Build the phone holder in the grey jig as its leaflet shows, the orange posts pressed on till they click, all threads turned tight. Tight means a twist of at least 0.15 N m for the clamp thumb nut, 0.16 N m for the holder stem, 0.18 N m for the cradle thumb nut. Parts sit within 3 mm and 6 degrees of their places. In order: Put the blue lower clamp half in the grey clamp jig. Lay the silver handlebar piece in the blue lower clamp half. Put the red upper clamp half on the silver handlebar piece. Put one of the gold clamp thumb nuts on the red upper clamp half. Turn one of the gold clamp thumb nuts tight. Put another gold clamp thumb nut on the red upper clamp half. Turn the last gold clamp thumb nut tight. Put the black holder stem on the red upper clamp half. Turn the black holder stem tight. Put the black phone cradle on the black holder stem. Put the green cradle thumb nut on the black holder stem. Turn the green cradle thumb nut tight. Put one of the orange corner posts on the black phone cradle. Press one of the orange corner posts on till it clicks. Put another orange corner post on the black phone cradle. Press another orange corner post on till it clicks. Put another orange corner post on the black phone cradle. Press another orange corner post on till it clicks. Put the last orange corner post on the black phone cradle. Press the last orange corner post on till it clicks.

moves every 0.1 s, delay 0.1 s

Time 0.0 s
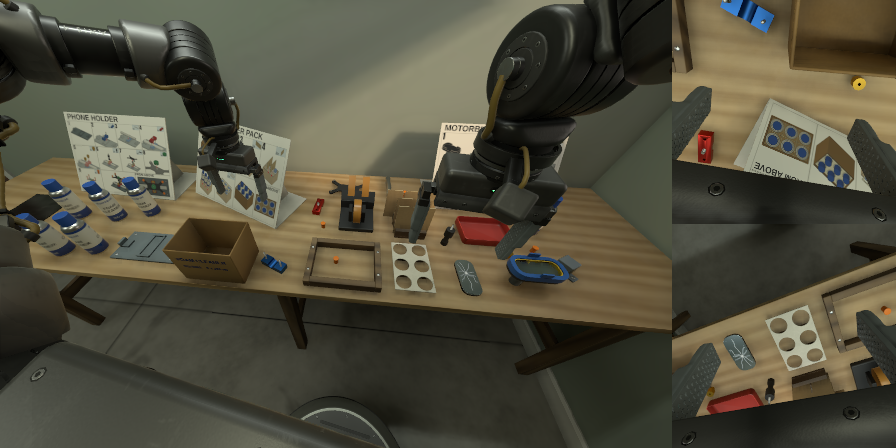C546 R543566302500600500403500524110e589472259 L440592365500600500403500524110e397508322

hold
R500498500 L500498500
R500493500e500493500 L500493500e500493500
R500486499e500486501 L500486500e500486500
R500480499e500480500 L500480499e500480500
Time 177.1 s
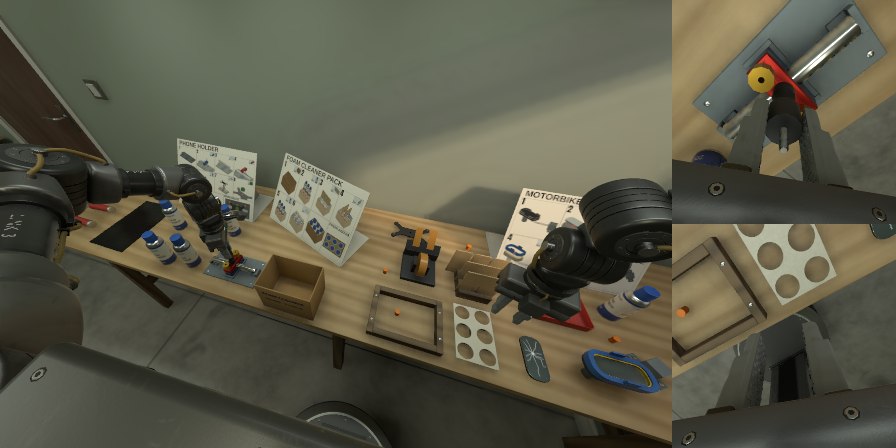C546 R593625301501600500583500444031e639531272 L407659369500600500507500400025e381554326

L500501500499545500500
L500500500499523500500
hold
hold
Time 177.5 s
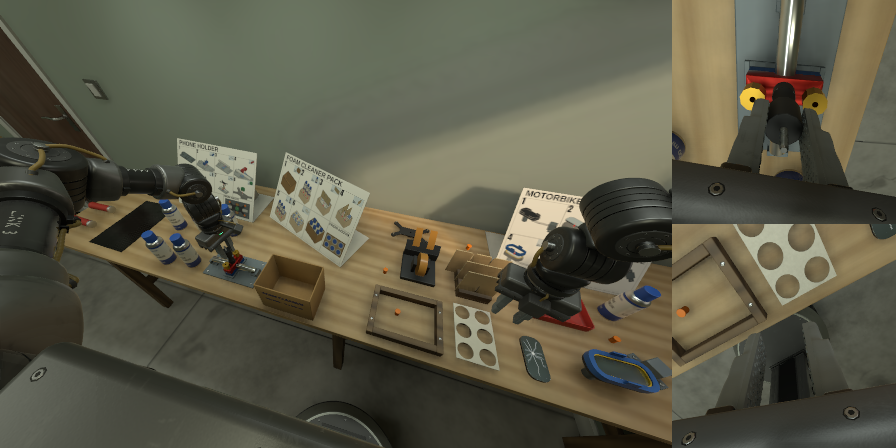C546 R593625301501600500583500444031e639531272 L407659369500600500456500410025e382553326

L500500499500500500511
hold
L500500500
hold
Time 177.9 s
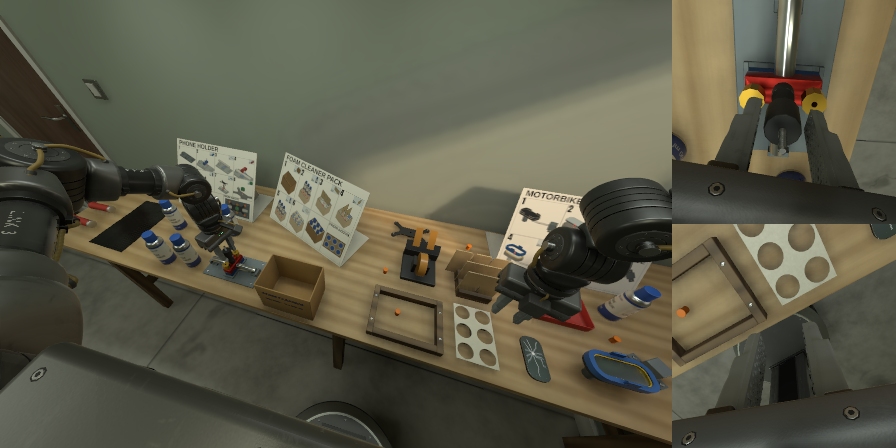C546 R593625301501600500583500444031e639531272 L407659369500600500456500410036e381553326

L500500500500496500500
L500500500500476500500
L500500500500454501500
L500500500500443501500
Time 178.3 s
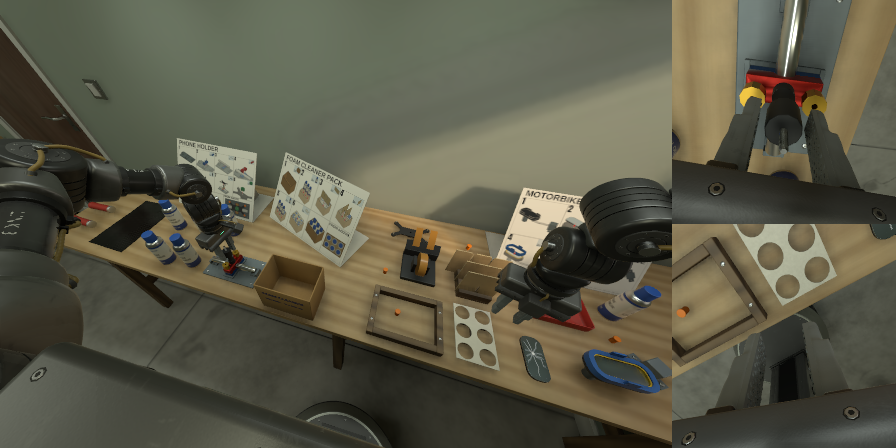C546 R593625301500600500583500444031e639531272 L407659369500600500479500402036e381554326

L500500500500441500500
L499500500500441500500e497507498
L500500500500441500500
L500500500501441501500
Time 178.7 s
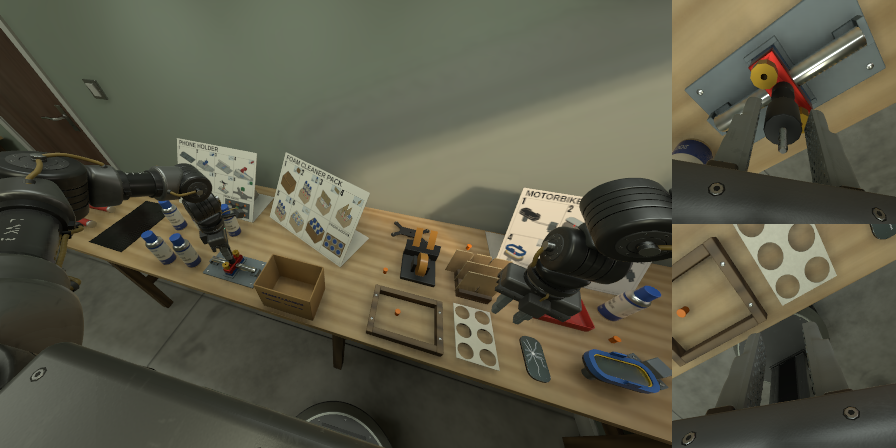C546 R593625301501600500583500444031e639531272 L407659369500600499562500421036e380558325

L500500499500441501500
L500500499500440500500e498504498
L500500500501441500500
L500500500501441501500
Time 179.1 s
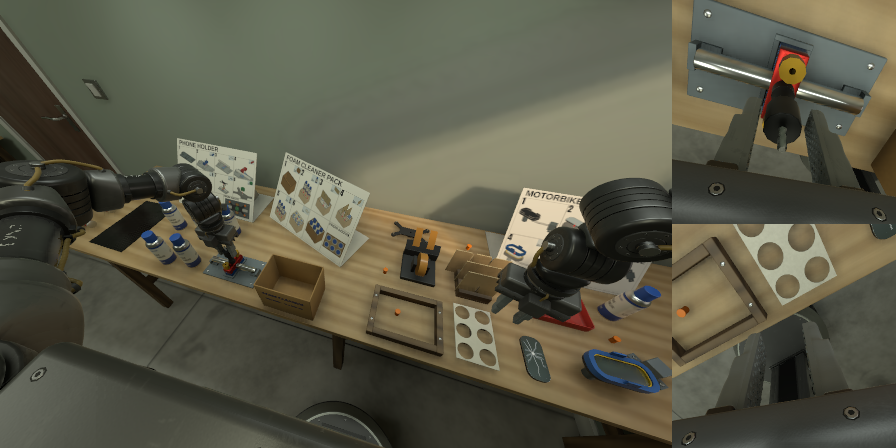C546 R593625301500600500583500444031e639531272 L407659369500600500600500499036e379561324

L500500500500442501500
L500500500500441500500
L500500500500441500500
L500500500500441500500
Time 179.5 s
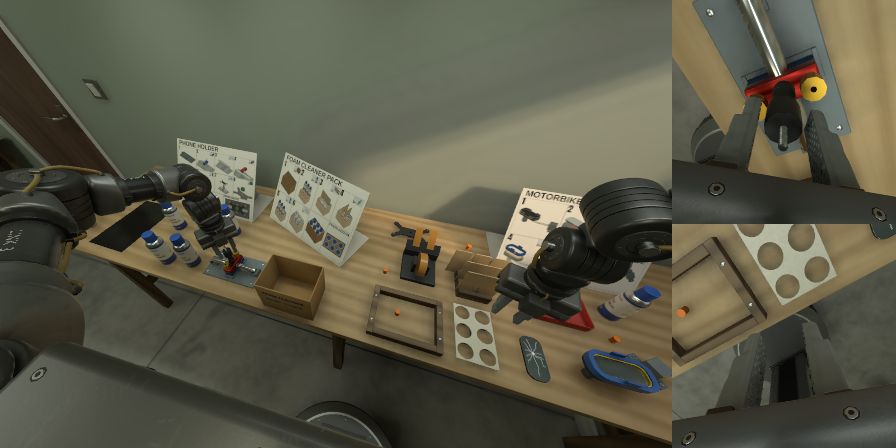C546 R593625301500600500583500444031e639531272 L407659369500600500565500576036e378564323

L500500500500440500500e500504500
L500500500500441501500
L501499500500442501500
L501500500500441500500
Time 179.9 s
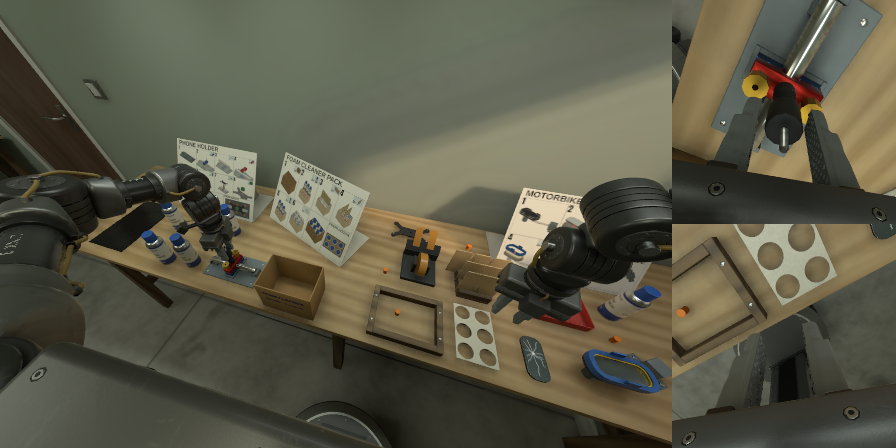C546 R593625301501600500583500444031e639531272 L407659369499600499482500598036e378567322

L500500500500441500500
L499500499500440501500
L500500499500440501500e501500501
L501500500501442500500
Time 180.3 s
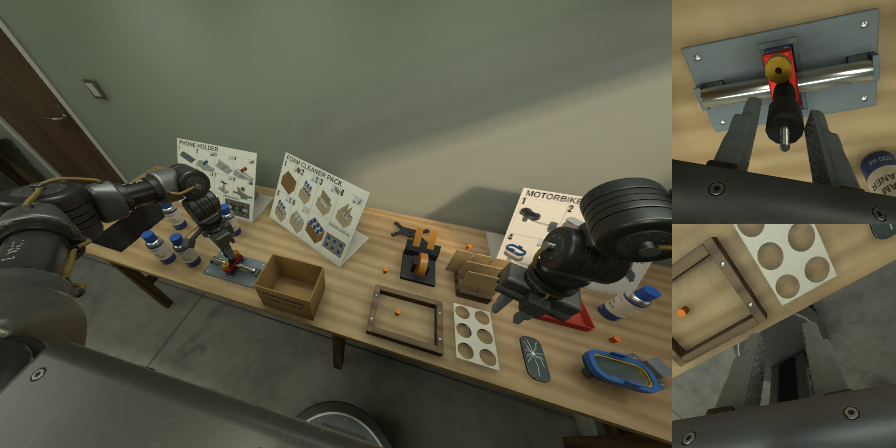C546 R593625301501600500583500444031e639531272 L407659369499600499412500547036e378569322

L501499500501441500500e499501499
L499500499500440500500
L500500500500445500500
L500500500500466500500
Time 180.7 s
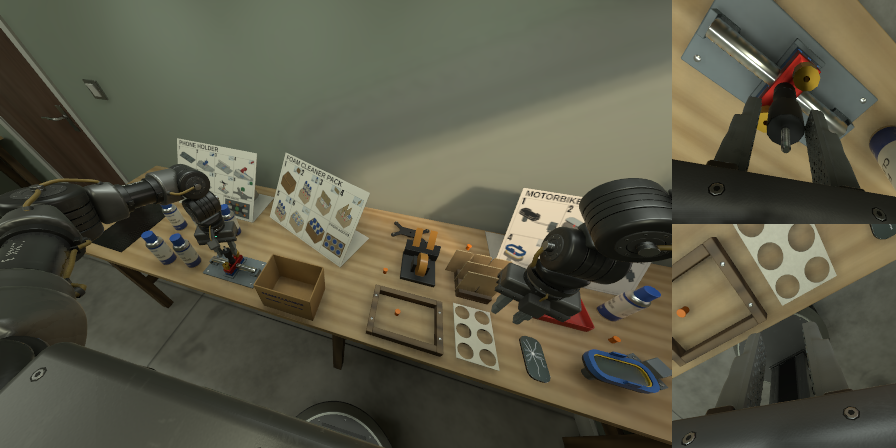C546 R593625301500600500583500444031e639531272 L407659369500600500411500454036e377571321

L500500500500488500500
hold
hold
L500499500500500500464
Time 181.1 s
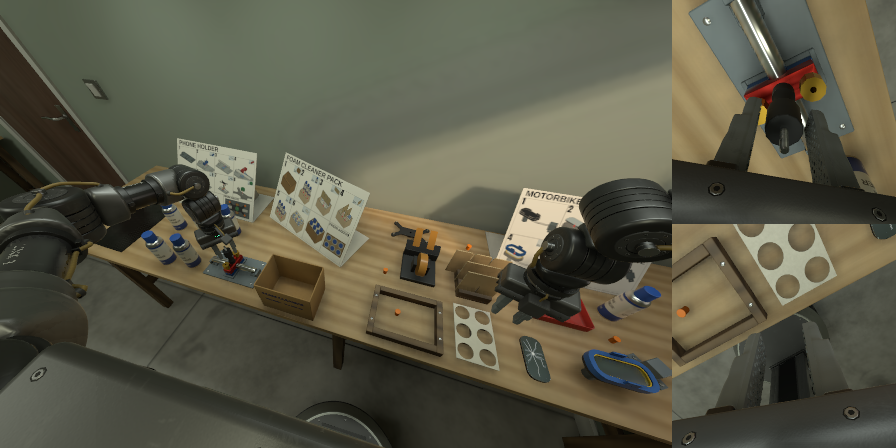C546 R593625301500600500583500444031e639531272 L407659369500600499417499444036e377571321

hold
L500500500
hold
hold
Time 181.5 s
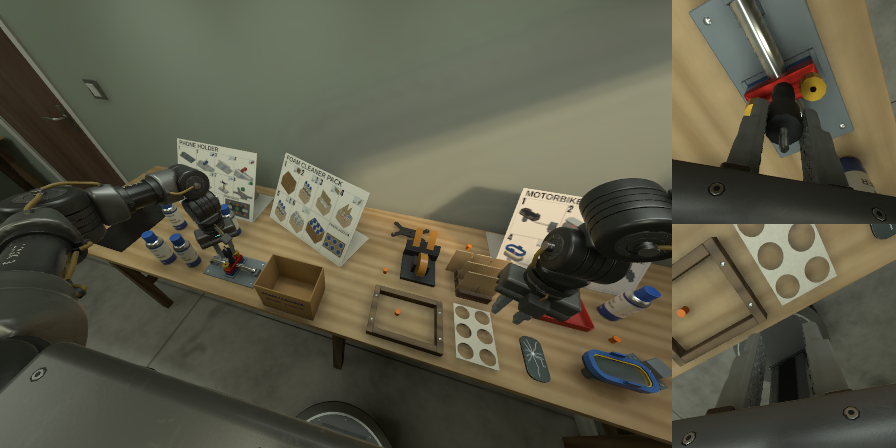C546 R593625301501600500583500444031e639531272 L407659369500600499417499444025e377571321

hold
L500500500500505500500
L500500500500525500500e500496501
L500500500500546500500
L500500500500557500500
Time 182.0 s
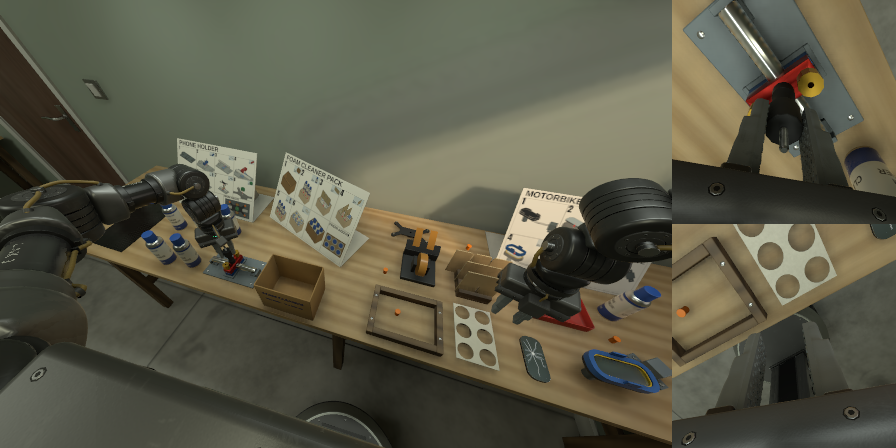C546 R593625301501600500583500444031e639531272 L407659369500600500403499477025e377570321

L500500500500559500500e501492503
L501500500500560499500
L501500500499560499500
L501500500499559500500
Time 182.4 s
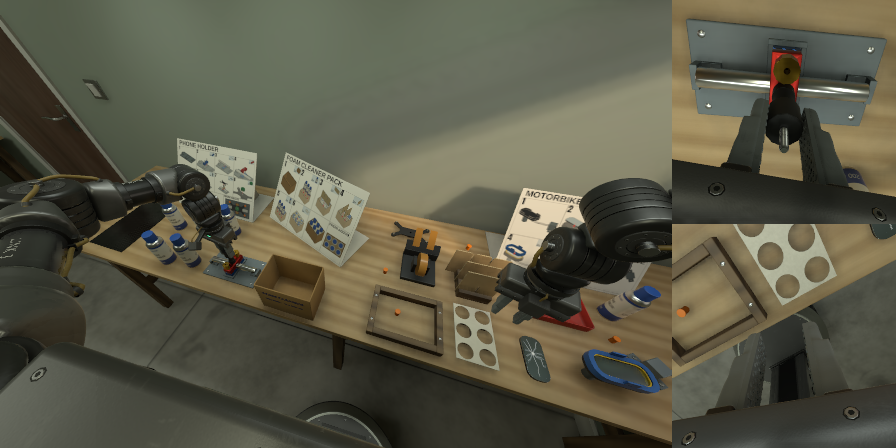C546 R593625301501600500583500444031e639531272 L407659369499600500421500561025e378567322

L501501500499559500500
L501501500499559499500e502493503
L501501499499559499500
L501501499499560500500
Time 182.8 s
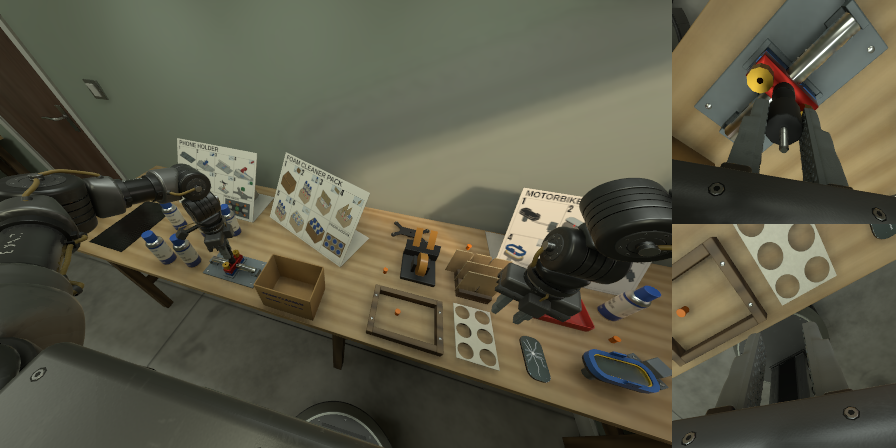C546 R593625301501600500583500444031e639531272 L407659369499600500497500600025e378564323

L501501499499560500500
L501501499499559499500e503492504
L501501499499559499500
L501501499499559500500
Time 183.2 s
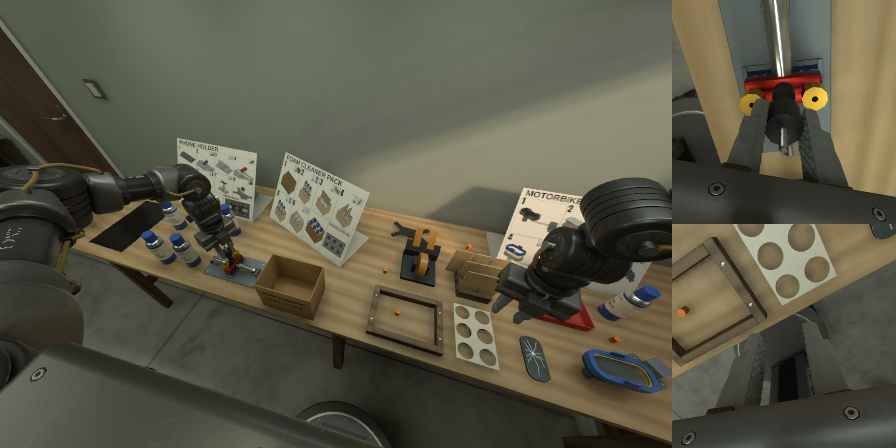C546 R593625301501600500583500444031e639531272 L407659369500600500576500565025e378561324

L501501499499559500500
L501501499499559500500
L500501499499559500500e504491504
L500501499498559499500
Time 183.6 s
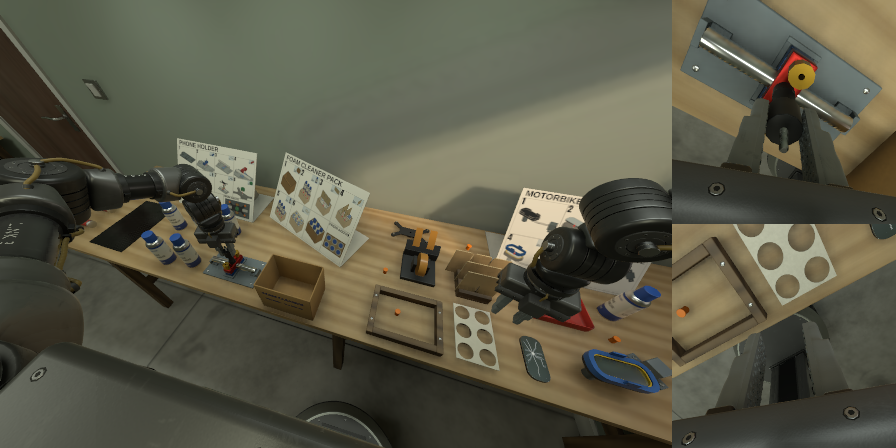C546 R593625301501600500583500444031e639531272 L407659369499600501598501482025e379558325

L500501499499559500500
L500501499499559500500
L500501499499559500500
Re500501500 L500501499499560500500e502498501
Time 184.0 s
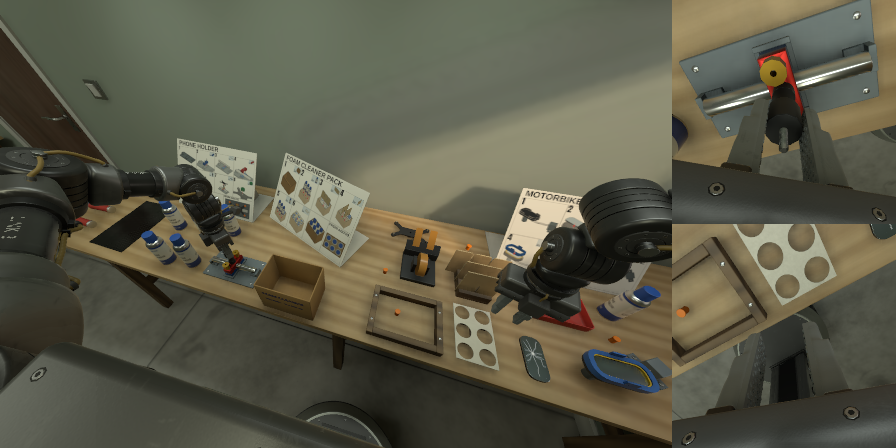C546 R593625301500600500583500444031e639531272 L407660369500600500549500413025e381555326

L500501499499559500500e501502501
L500501500499558500500
L500501500499555500500
L500501500500535500500
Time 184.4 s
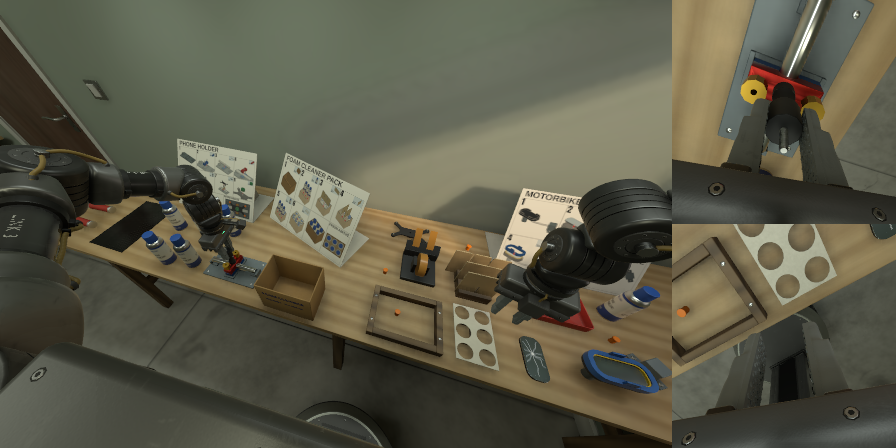C546 R593625301501600500583500444031e639532272 L407660369500600500465500406025e381555326

hold
hold
hold
L500501500500500500511
hold
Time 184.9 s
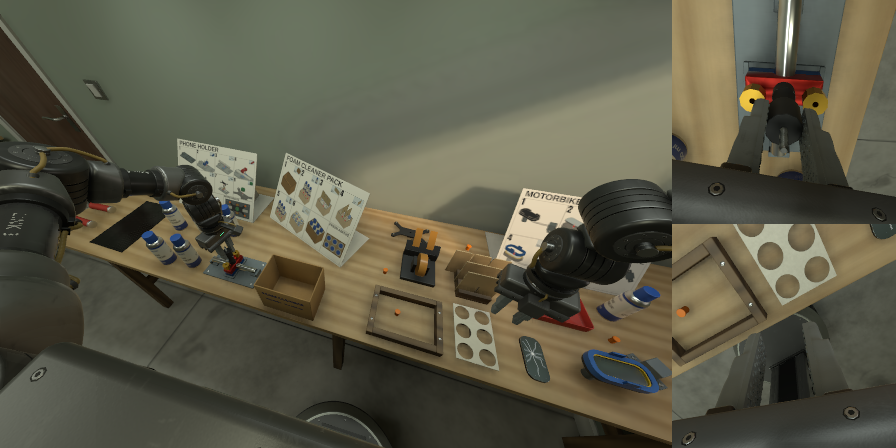C546 R593625301501600500583500444031e639532272 L407660369500600500455500411025e381554326

hold
L500500500
L500499500500486500500
L500499500500463500500
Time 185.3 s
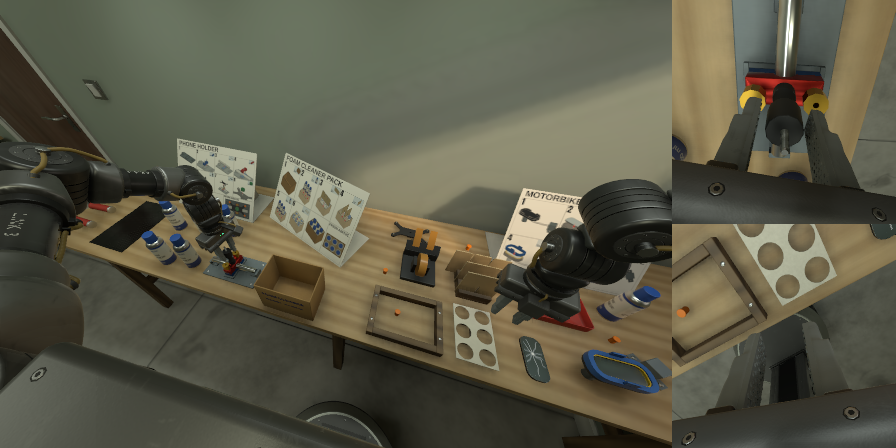C546 R593625301500600500583500444031e639532272 L407660369500600500462500408036e381555326

L500500499500447500500
L500500500500443501500
L499500500500442501500
L500500500500441500500
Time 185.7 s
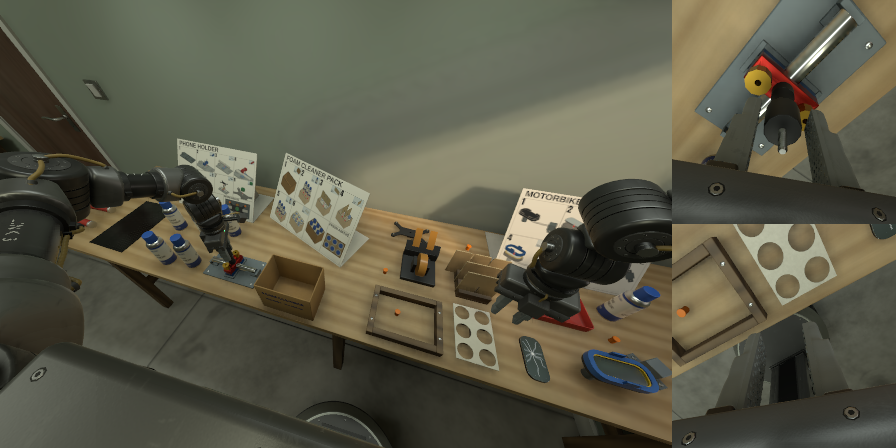C546 R593625301501600500583500444031e639532272 L407660369499600499542500409036e380558325

L500500500501442500500
L500500500500442501500
L500500500500441501500e499506498
L500500500501442500500
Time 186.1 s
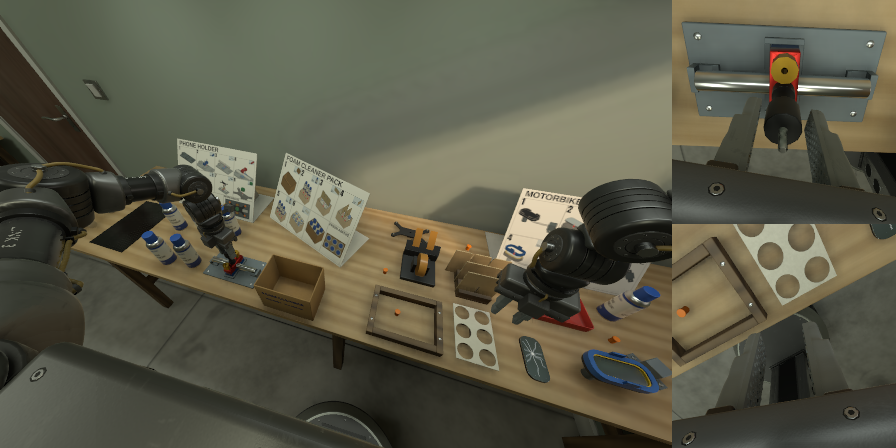C546 R593625301501600500583500444031e639532272 L407660369499600499597500474036e379562324

L500500500500455500500
L500499500500479500500
L501500500500495500500
hold
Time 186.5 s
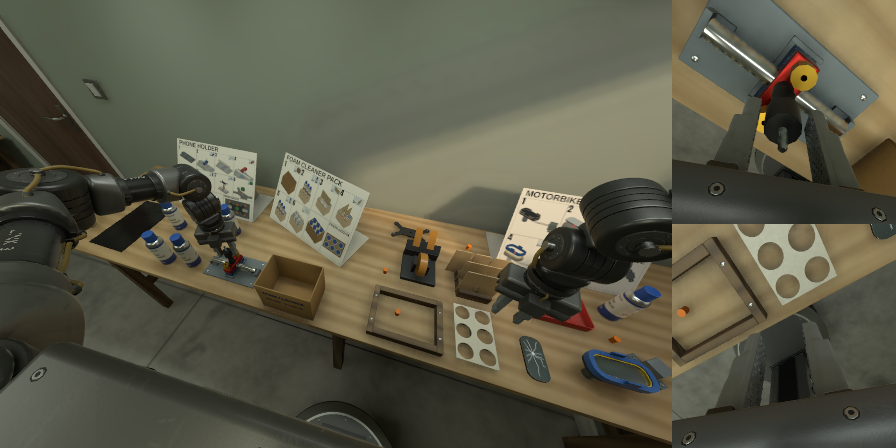C546 R593625301501600500583500444031e639532272 L407660369500600500599500515036e378563323

L500500500
hold
hold
L499500500
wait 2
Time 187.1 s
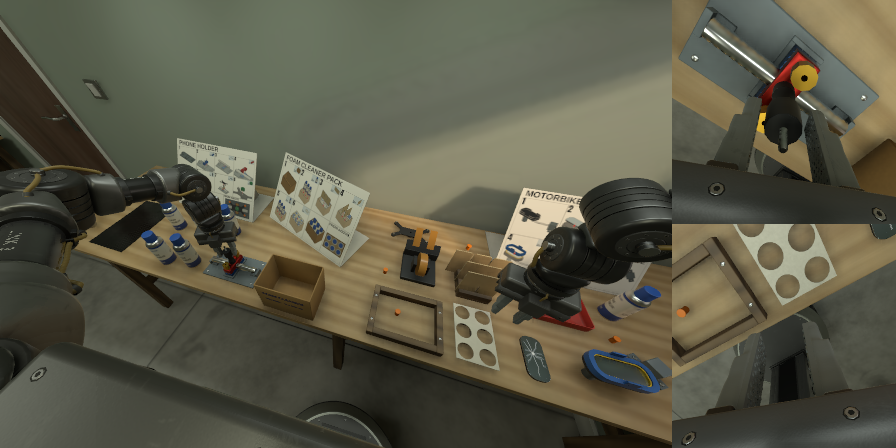C546 R593625301501600500583500444031e639532272 L407660369500600500599500515036e378563323

hold
L500500499500500500464
hold
hold
hold
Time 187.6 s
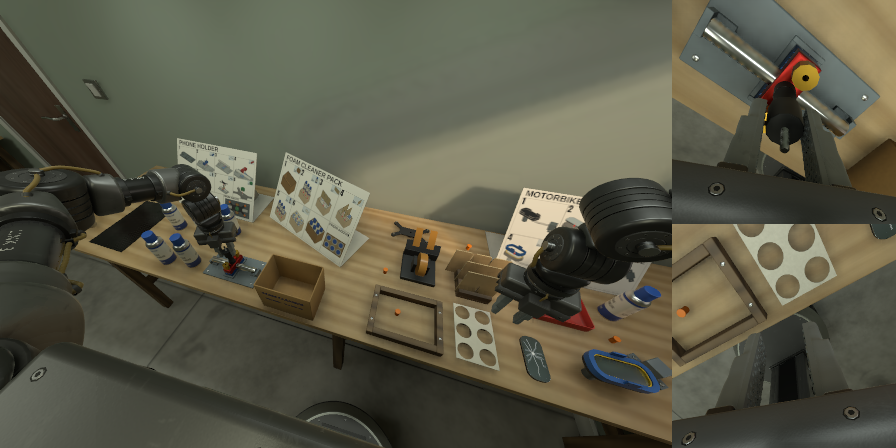C546 R593625301501600500583500444031e639532272 L407660369500600500599500515026e378563323

hold
hold
L500500500500512500500
L500500500500532500500e502492502
L500500500500547500500
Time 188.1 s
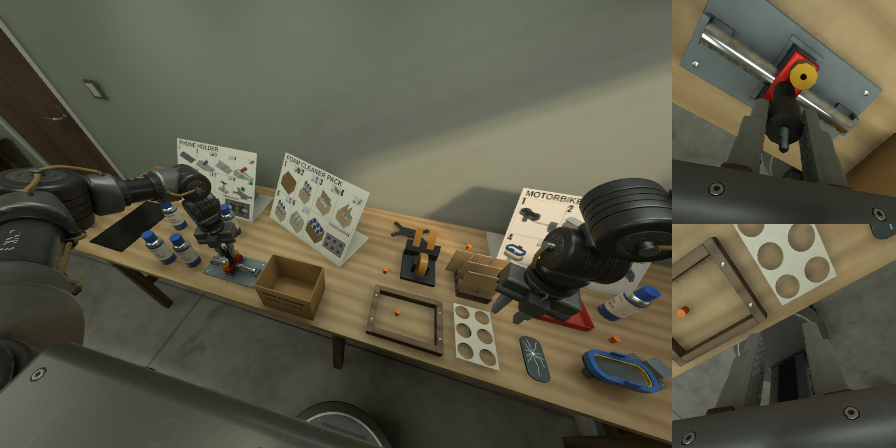C546 R593625301501600500583500444031e639532272 L407660369500600500600500493025e378562324

L500500500500552500500
L500500500500548500500
L500500500499540499500
L500500500499536499500
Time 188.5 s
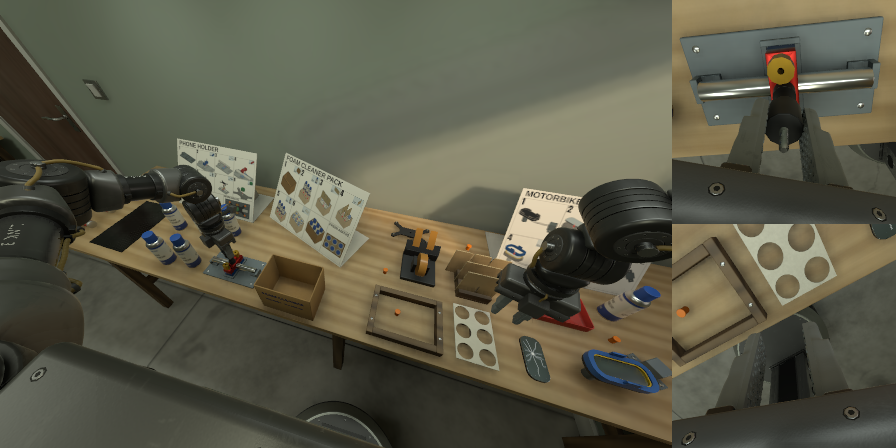C546 R593625301501600500583500444031e639532272 L407660369500600500572500430025e379560324

L500500500499533500500
L500500500500533500500
L500500500500533500500
L500500499499534500500
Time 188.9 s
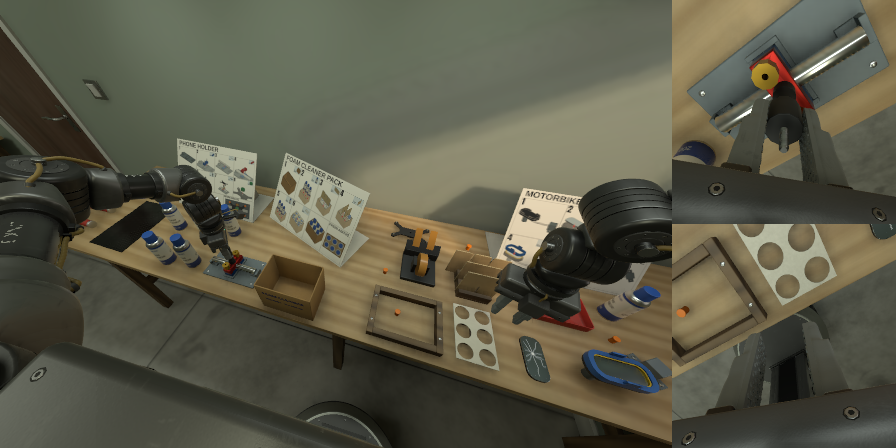C546 R593625301500600500583500444031e639532272 L406660369499600500530501405025e379558325

L500500499499534500500
L501500500499527500500
L501500500499513500500
L500500499500504499500
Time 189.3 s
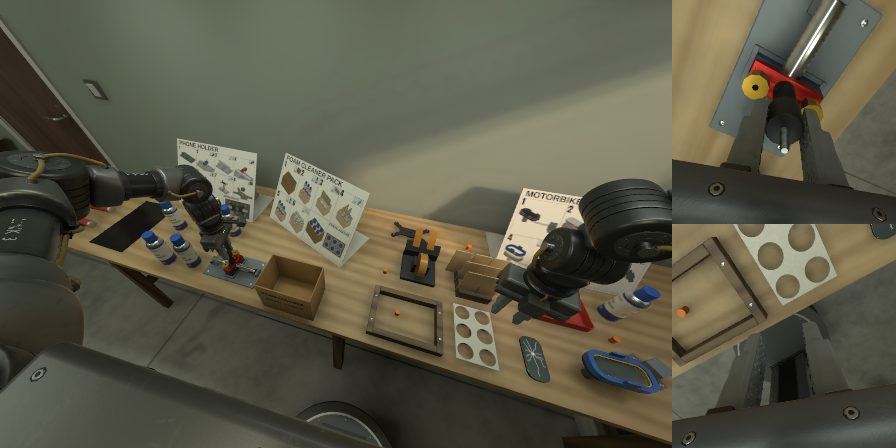C546 R593625301501600500583500444031e639532272 L407660369499600500495500400026e380557325

hold
hold
L500500500500506500500e502496502
L500500500500510500500
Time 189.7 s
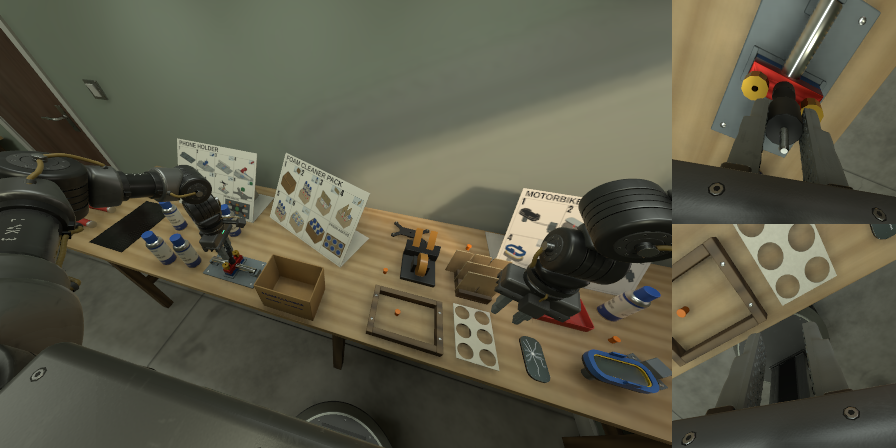C546 R593625301501600500583500444031e639532272 L406660369500600500492500400026e380556325

L501500500500508500500
hold
hold
hold
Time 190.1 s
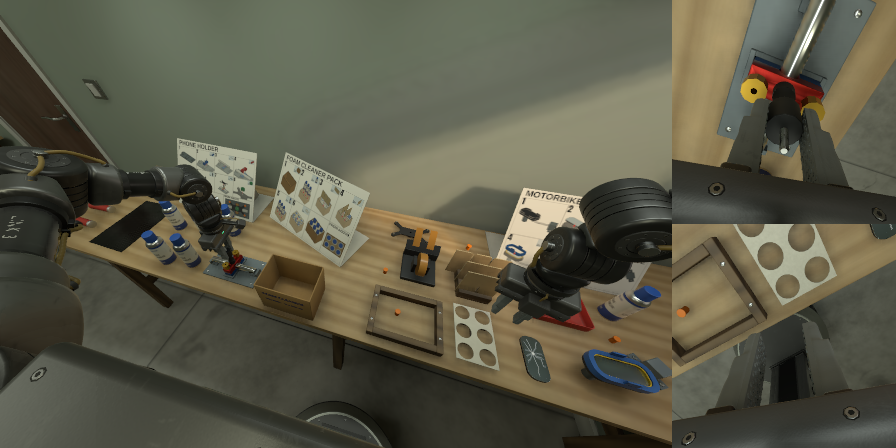C546 R593625301501600500583500444031e639532272 L407660369499600500486500401025e381556326

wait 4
L501500500500501500511
hold
hold
hold
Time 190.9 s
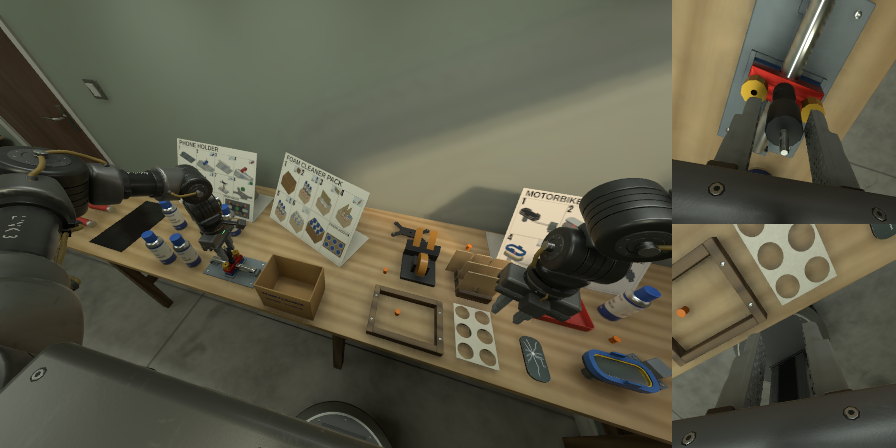C546 R593625301500600500583500444031e639532272 L407660369499600500485500401036e381556326

L499492500
L499478500
L500464502
L500453504
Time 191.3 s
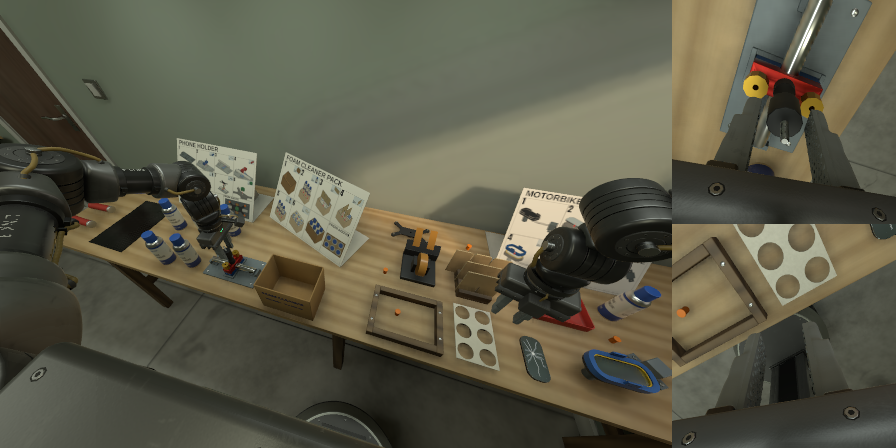C546 R593625301501600500583500444031e640532271 L407654369500600500485500401036e379551324

L500445505
L499442506499500500500
L499440507e502468496
L500443506e506464497
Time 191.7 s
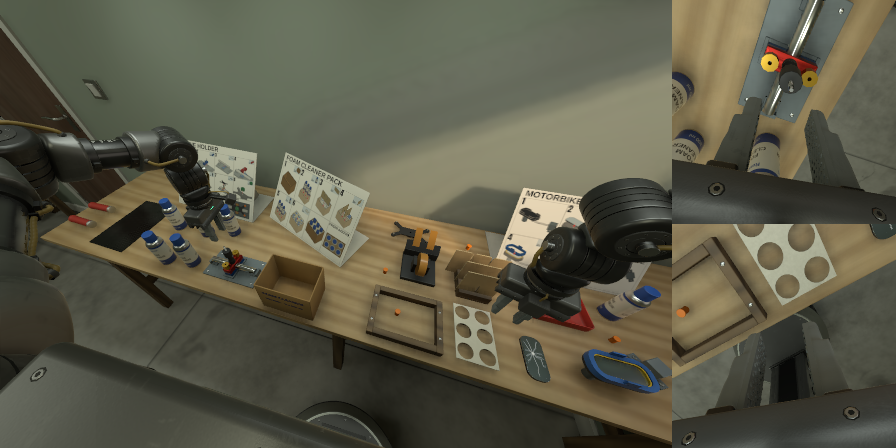C546 R593625301501600500583500444031e639532272 L406630372500600500485500401036e378539322

L500449504499500500526e507466497
L500458503e508470497
L500472502e507477497
L499487501
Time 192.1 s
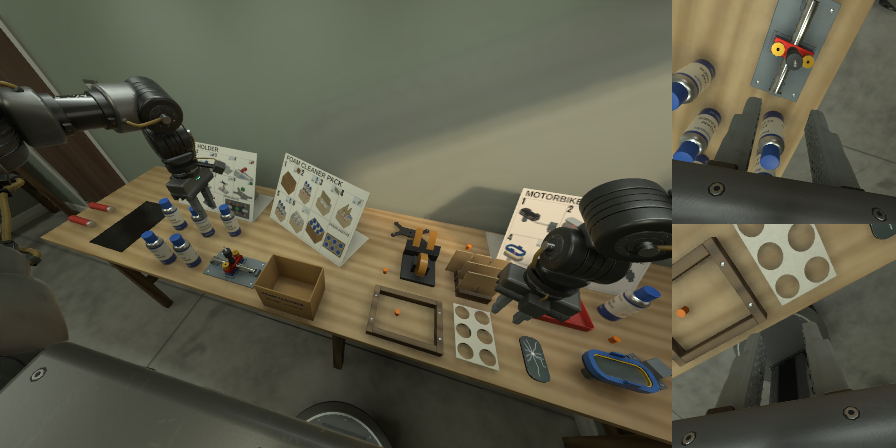C546 R593625301500600500583500444031e639532272 L406610373500600500485500401047e380526320

hold
hold
hold
hold
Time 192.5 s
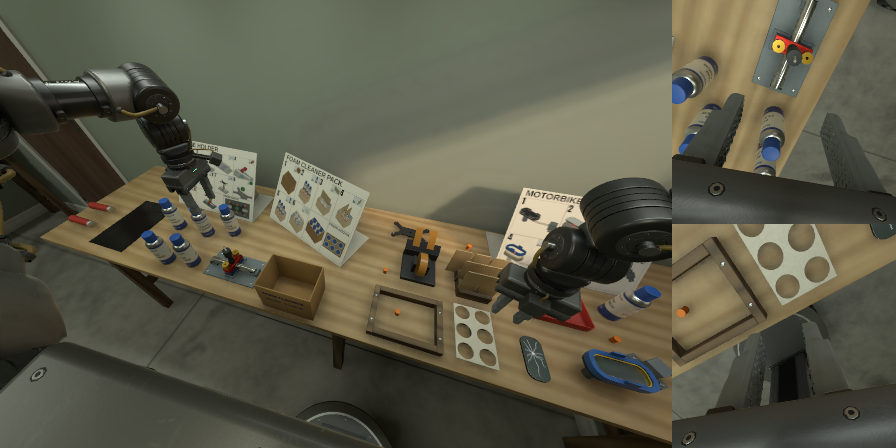C546 R593625301501600500583500444031e639531271 L406608373500600499485499401062e381525320

hold
B500500498
B502500490
B504500479
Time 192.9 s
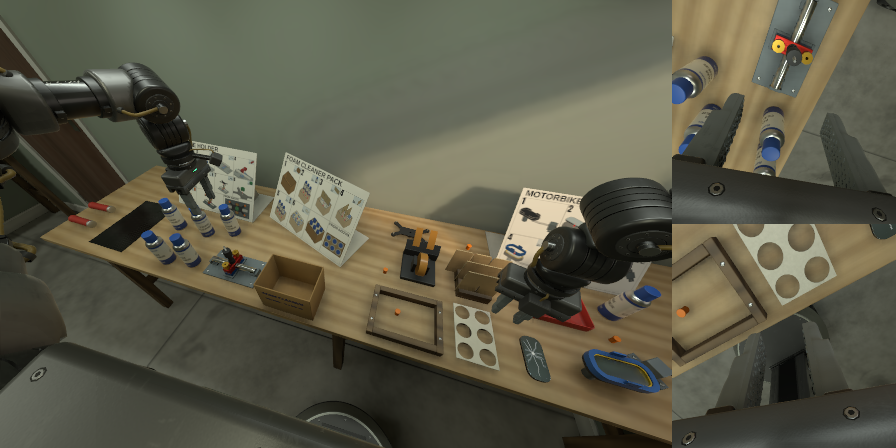C546 R593625301501600500583500444031e640531271 L406608373500600499485499401062e381525321

L502500501 B506500469
R502501500 B508500459
L503500501 B509500449
R502500499 B510499441
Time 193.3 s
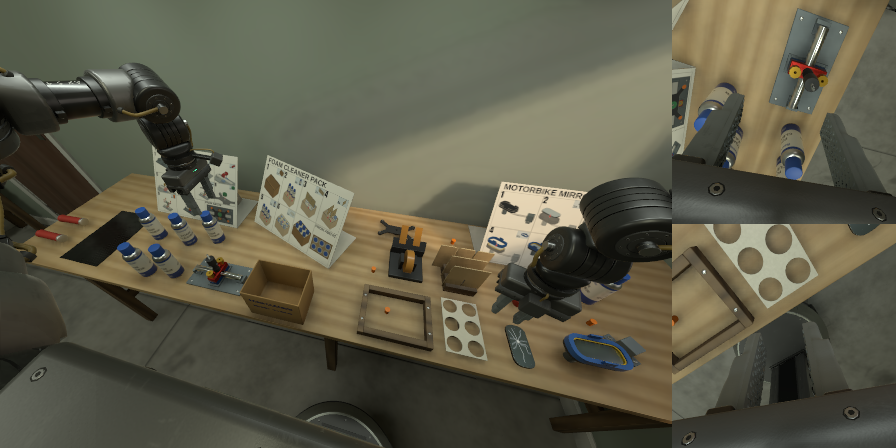C546 R593625301501600500583499444031e641531269 L406608373500600499485499401062e383525323

L501499500 B512499434
B513499429
L502500500 B514499425
B515499422
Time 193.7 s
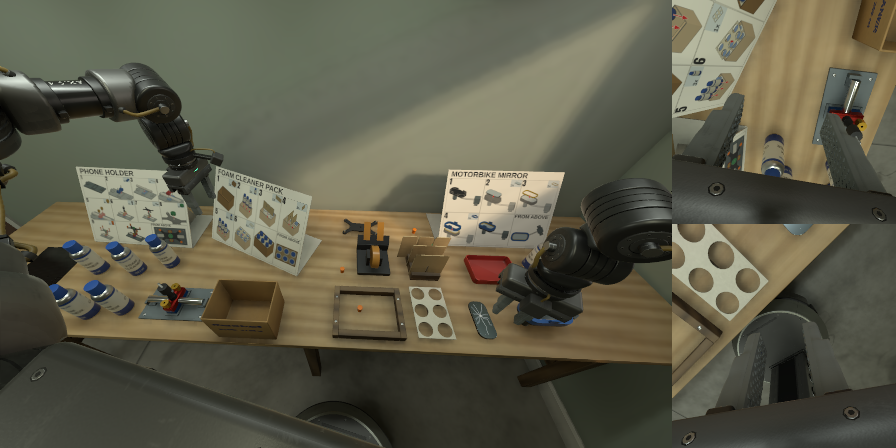C546 R593625301501600500583500444031e642531268 L407608374500600499485499401062e385525325

B515499421
R501500499 B514499421
L500499499 B514499421
B514499426
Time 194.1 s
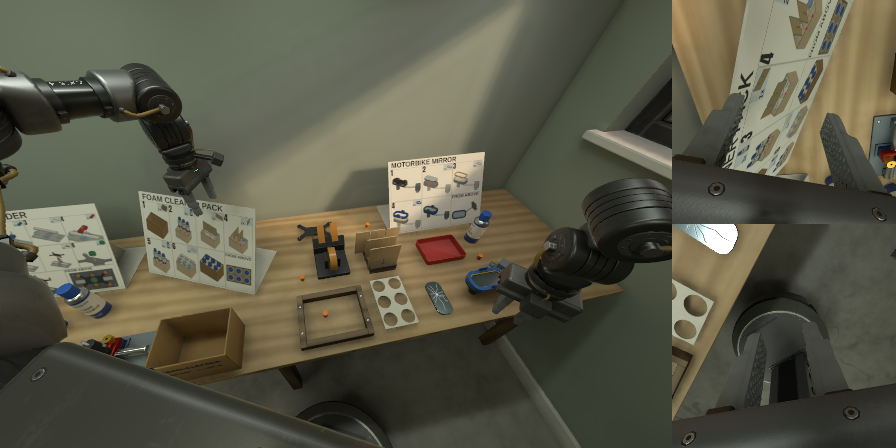C546 R593625301500600500583500444031e642531267 L407608374500600499485499401062e385525324

L500499499 B513499431
B512499437
R499500500 B510499444
B509499453
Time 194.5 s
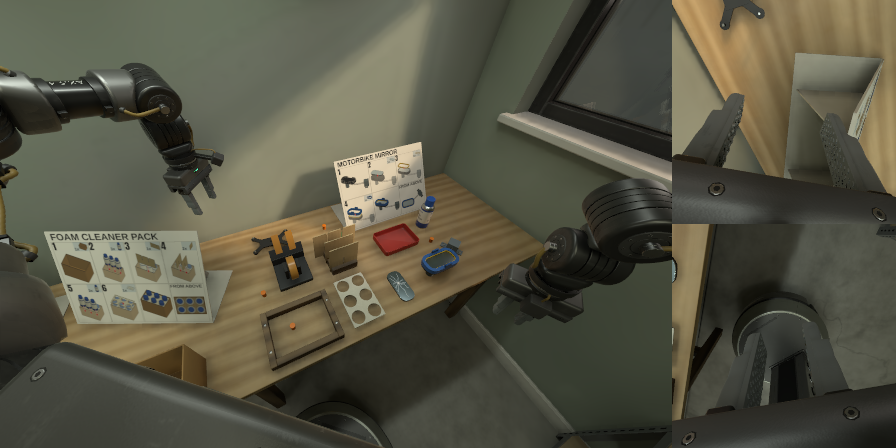C546 R593625301500600500583500444031e641532268 L407608374500600499485499401062e383525323

L498499498 B507499462
R499499500 B505500472
B503500483
R497499500 L497500499 B502500493
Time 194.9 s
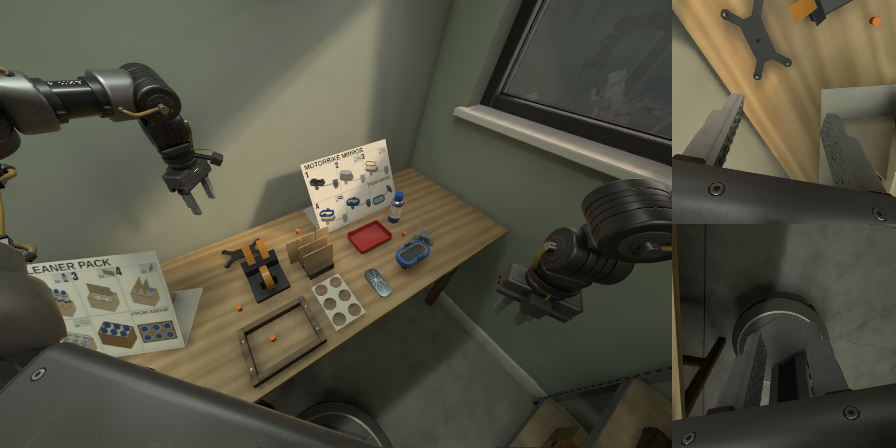C546 R593625301500600500583500444031e639532271 L406608373500600499485499401062e381525321

R498499500
hold
hold
L501500499
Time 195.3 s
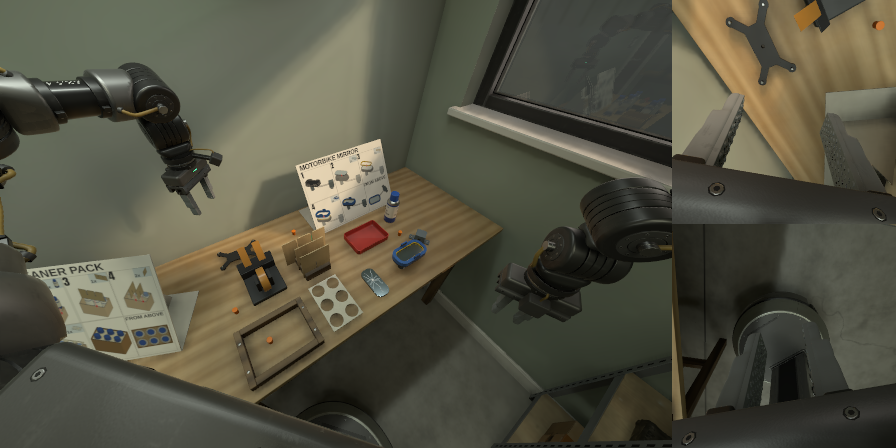C546 R593625301501600500583500444031e640531271 L406608373500600499485499401062e381525320

hold
hold
hold
L500513501500498500500
